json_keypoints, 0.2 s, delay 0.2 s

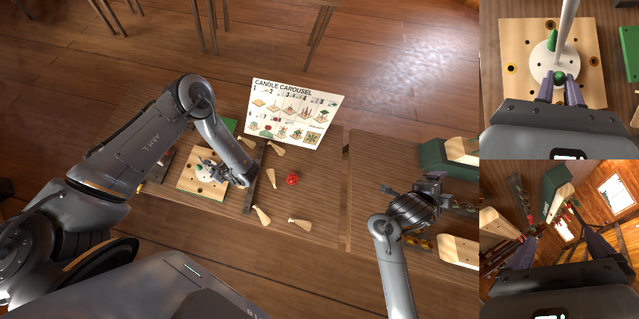R 619 -486 307, 73 -61 -31, 68 56 48, 94. L 347 254 78, 2 58 -81, 100 -2 0, 24. Base. Head 30 69. Camera 208 28 827, 31 18 -93, 50 -87 0
{"right": {"points": [532.2, -412.7, 343.9, 580.9, -518.2, 279.5, 658.0, -454.2, 333.9]}, "left": {"points": [344.8, 183.7, 174.9, 368.9, 253.2, 77.6, 325.0, 254.3, 77.4]}, "base": [0.0, 0.0, 0.000], "head": [0.524, 1.200]}

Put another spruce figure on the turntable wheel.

{"right": {"points": [532.1, -412.6, 344.0, 580.8, -518.1, 279.5, 657.9, -454.2, 334.0]}, "left": {"points": [344.7, 184.1, 171.7, 366.0, 253.7, 74.4, 327.8, 254.7, 74.2]}, "base": [-0.1, -0.1, 0.000]}
